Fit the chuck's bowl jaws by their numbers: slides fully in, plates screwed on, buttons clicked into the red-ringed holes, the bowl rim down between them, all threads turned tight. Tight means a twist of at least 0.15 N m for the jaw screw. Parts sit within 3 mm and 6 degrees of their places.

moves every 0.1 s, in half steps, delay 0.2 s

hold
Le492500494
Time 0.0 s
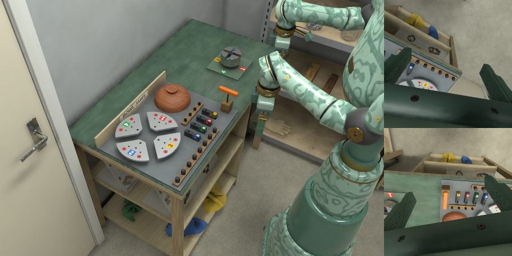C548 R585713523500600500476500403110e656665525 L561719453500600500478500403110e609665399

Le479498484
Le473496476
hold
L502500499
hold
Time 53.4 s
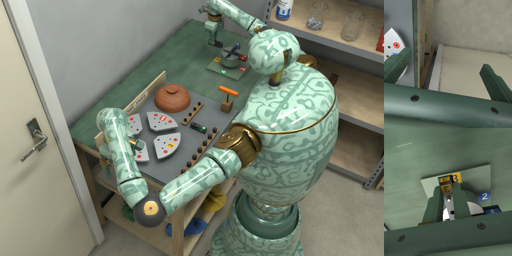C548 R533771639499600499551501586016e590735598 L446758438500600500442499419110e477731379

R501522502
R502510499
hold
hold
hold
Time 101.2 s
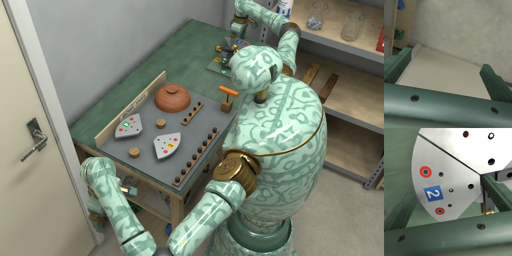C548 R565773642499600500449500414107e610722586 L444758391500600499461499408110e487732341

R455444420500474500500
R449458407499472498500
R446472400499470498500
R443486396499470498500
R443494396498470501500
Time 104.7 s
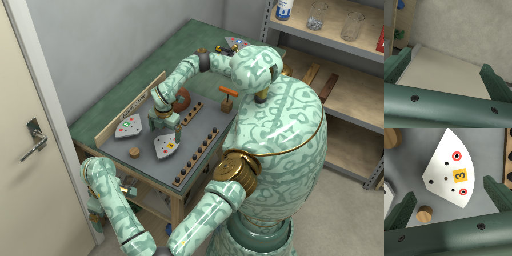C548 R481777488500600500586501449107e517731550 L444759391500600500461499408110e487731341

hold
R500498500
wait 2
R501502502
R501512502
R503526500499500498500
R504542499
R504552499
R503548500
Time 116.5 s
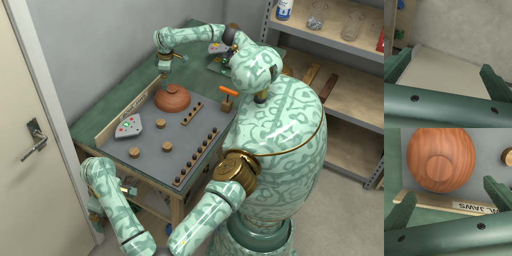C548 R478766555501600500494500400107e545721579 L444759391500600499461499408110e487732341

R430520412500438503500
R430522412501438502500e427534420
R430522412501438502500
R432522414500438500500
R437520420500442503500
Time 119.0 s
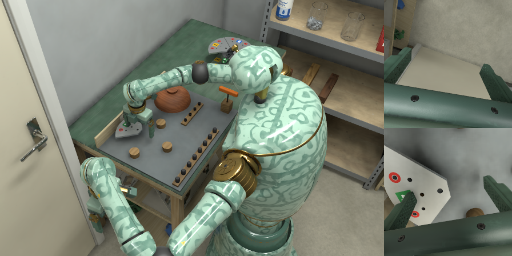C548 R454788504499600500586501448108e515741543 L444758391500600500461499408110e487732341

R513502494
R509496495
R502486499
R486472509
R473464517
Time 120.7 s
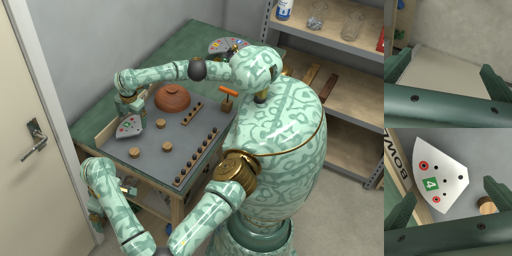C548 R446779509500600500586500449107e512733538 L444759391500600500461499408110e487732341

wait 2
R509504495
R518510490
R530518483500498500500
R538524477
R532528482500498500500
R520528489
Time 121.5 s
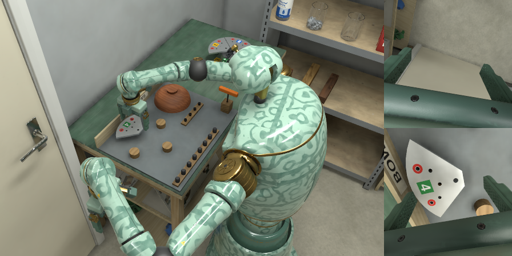C548 R451782507500600500586500449107e514737542 L444759391500600500461499408110e487732341

R507526496
R503520497
R506510495
R512504493
R515504493
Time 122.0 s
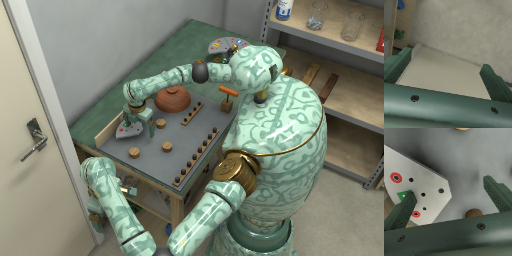C548 R454788505500600500586500450108e515740543 L444758391500600500461499408110e487732341

R513502494
R509496495
R502486499
R486474509
R471464518
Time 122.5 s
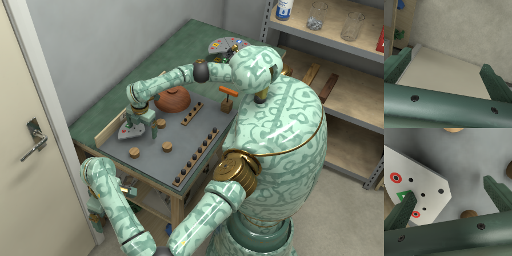C548 R457788503499600500586501450107e516740544 L444759391500600500461499408110e487732341

R459464523
R458470524
R468480518
R480486514
hold
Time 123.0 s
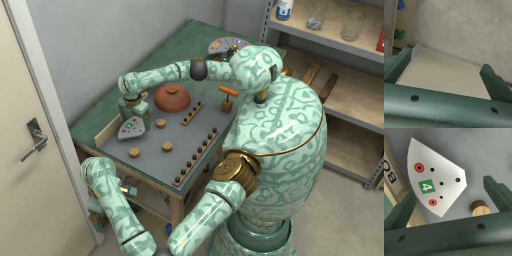C548 R449780507500600499586499450107e513735540 L444759391500600499461499408110e487732341

hold
hold
R503510500
R503524500
R502536499
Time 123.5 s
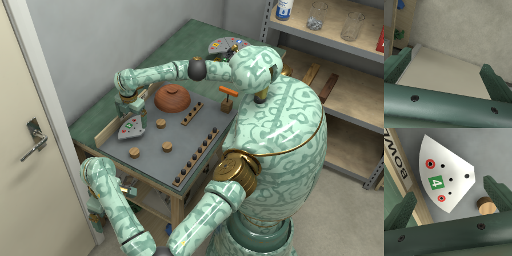C548 R446779509500600500586500450107e512733539 L444759391500600500461499408110e487732341

R500538500
R500536500
R502528499
R502516499
hold
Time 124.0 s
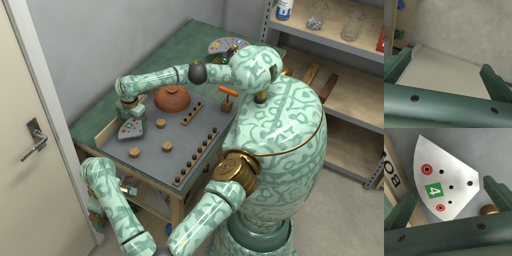C548 R446787509500600500586500450107e512738538 L444759391500600500461499408110e487732341

R500500500
R502500499500498500460
R503498500500498500460
R502498499500500500490
R500498500500500500490
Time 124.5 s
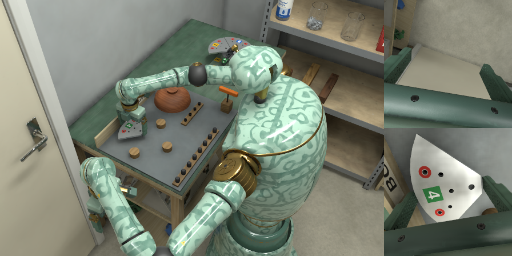C548 R447790509500600500587500450098e513739538 L444758391500600500461499408110e487732341

R500498500500500500490
hold
hold
R501484502
R504468502
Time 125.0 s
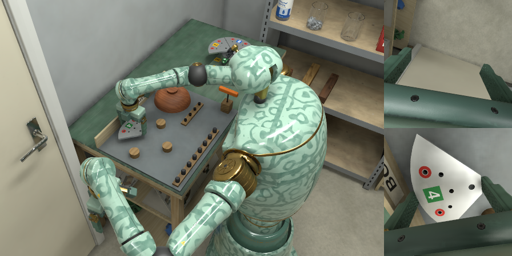C548 R446790509500600500587500450098e513739538 L444759391500600500461499408110e487732341

R512444511500496500500
R526430525500488500500
R551436549500476500500
R571456568500468500500e549498592
R582468580499464498500
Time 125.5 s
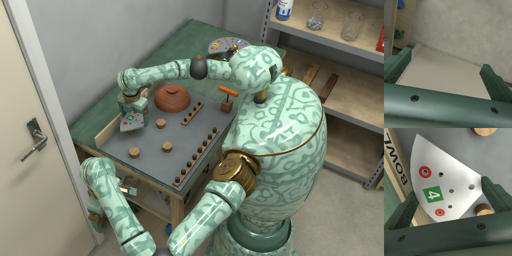C548 R450778512499600500589500455098e514735542 L444759391500600500461500408110e487732341

R583472582499462498500
R583472582500462497500
R584474581502462499500
R584476581502462499500
R586480582499462498500e586504561
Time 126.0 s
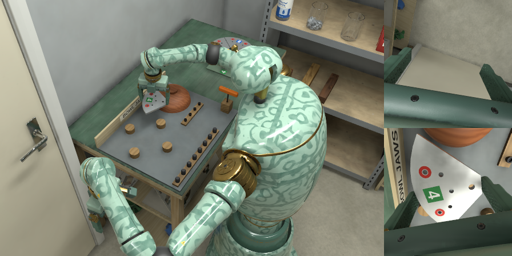C548 R472770535499600500599501490098e533734570 L444758391500600500461500408110e487732341

R584486584499462498500
R584490584500462497500
R586494582502462499500e598494544
R586494582500462500500e603494537
R587494584500462500500
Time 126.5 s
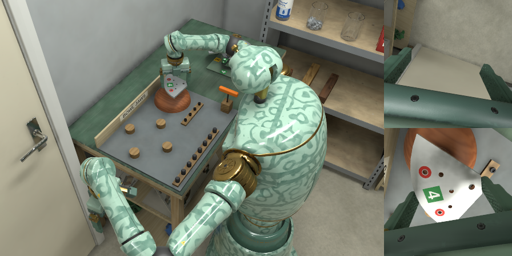C548 R493766556499600500597501523098e557734584 L444759391500600500461500408110e487732341

R587494584502462499500
R584492584502462499500
R584488584499462498500
R586484582499462498500
R586484582500464500500
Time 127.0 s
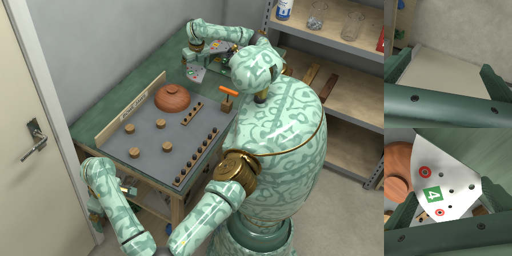C548 R513765576499600500586501552098e578733589 L444758391500600500461500408110e487732341

R584482581503464500500
R583482582502464499500
R579482577500464500500
R571484568500468500500
R553486549503476500500
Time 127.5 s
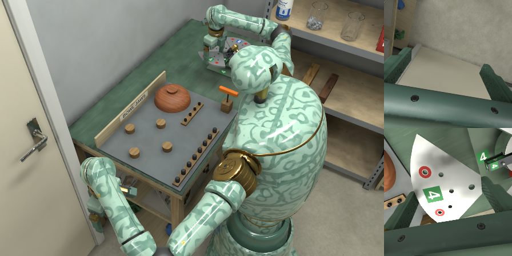C548 R534761597499600499564501577098e602725588 L444758391500600500461500408110e487732341

R533490530502486499500
R514496514500492500500
hold
hold
hold
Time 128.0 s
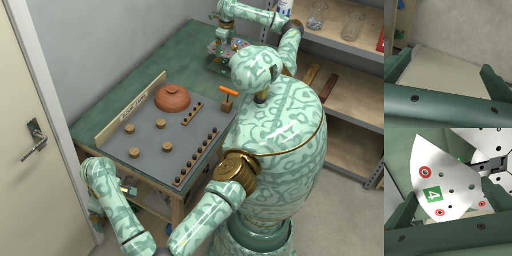C548 R544759607499600500551501586098e612717585 L444759391500600500461499408110e487732341

hold
hold
R500496497
hold
hold
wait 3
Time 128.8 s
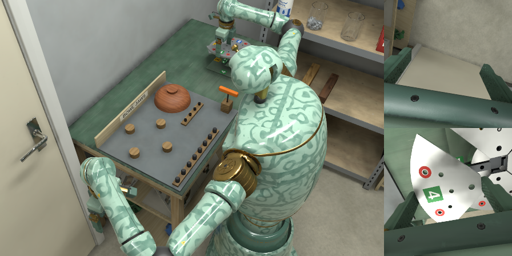C548 R543759606499600500551501586098e612717585 L444758391500600500461499408110e487732341

hold
R504506505
R509514514
R516528526
R521538532500502500500
R520540528
R514538520
R509530511503500500500
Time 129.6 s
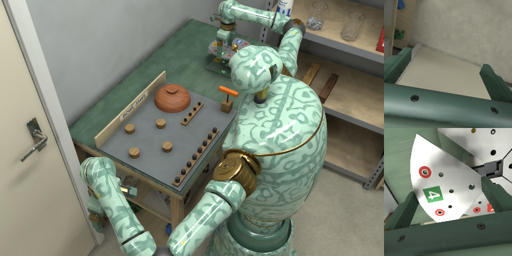C548 R546765611499600499551501586098e613716584 L444758391500600500461499408110e487732341

R504522505
R503510500
hold
hold
hold
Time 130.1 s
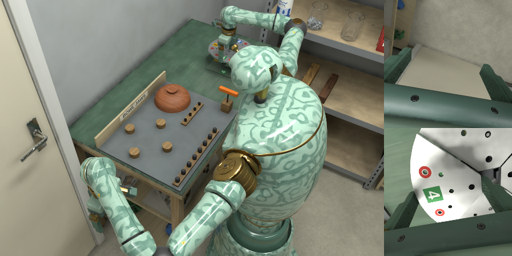C548 R548772614499600501552500586098e614716584 L444758391500600500461499408110e487732341

R499500498
R499506498
R500510500
R502510499
R502510499
R502508499
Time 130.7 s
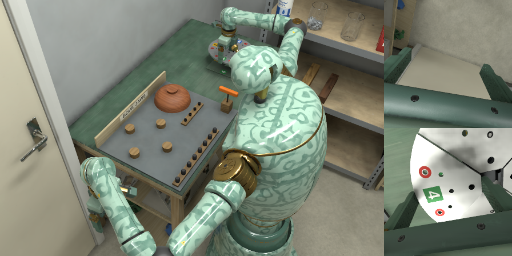C548 R548774614499600500552500586098e614716584 L444758391500600500461499408110e487732341

hold
hold
hold
R500498500500500500500
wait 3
R502500499500500500510
